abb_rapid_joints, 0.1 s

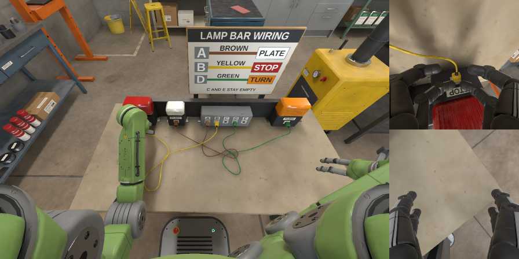R joints 63 -38 89 76 60 -140 121, 284 -539 951, 24 -24 -94, -62 -79 5, 126, tips 18 -74 147, 18 74 147, -18 74 147, -18 -74 147. L joints 2 -23 61 83 25 -113 -61, 545 264 886, 46 23 -86, -1 97 25, 41, tips 18 28 131, 18 -28 131, -18 -5 139, -18 18 140. Torso joints 654. Base. Head 0 54. Camera 107 -1 1490, 58 0 -81, 0 -100 0
T_ROB_R: MoveAbsJ [63.2,-37.8,89.1,76.5,60.1,-139.7,121.3], vmax, fine, tool0;
T_ROB_R: g_MoveTo 126.1;
T_ROB_R: Set_thumb [18.4,-73.9,146.7];
T_ROB_R: Set_index [18.4,73.7,146.7];
T_ROB_R: Set_middle [-18.4,73.7,146.7];
T_ROB_R: Set_ring [-18.4,-73.7,146.7];
T_ROB_L: MoveAbsJ [1.7,-22.7,61.1,82.8,24.9,-113.1,-61.0], vmax, fine, tool0;
T_ROB_L: g_MoveTo 40.5;
T_ROB_L: Set_thumb [18.4,28.2,130.9];
T_ROB_L: Set_index [18.4,-28.3,131.2];
T_ROB_L: Set_middle [-18.4,-4.6,138.5];
T_ROB_L: Set_ring [-18.4,18.1,139.9];
Set_torso [653.5];
Set_base [0.0,0.0,0.0];
Set_head [0.0,54.3];

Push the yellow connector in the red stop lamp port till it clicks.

T_ROB_R: Set_index [18.4,73.6,146.7];
T_ROB_R: Set_ring [-18.4,-73.6,146.7];
T_ROB_L: MoveAbsJ [1.7,-24.8,68.5,83.8,30.1,-122.8,-57.1], vmax, fine, tool0;
T_ROB_L: g_MoveTo 63.8;
T_ROB_L: Set_thumb [18.4,39.2,138.9];
T_ROB_L: Set_index [18.4,-44.3,146.2];
T_ROB_L: Set_middle [-18.4,-34.7,135.6];
T_ROB_L: Set_ring [-18.4,37.1,134.9];
Set_base [-0.3,0.0,0.0];
Set_head [-0.1,54.3];
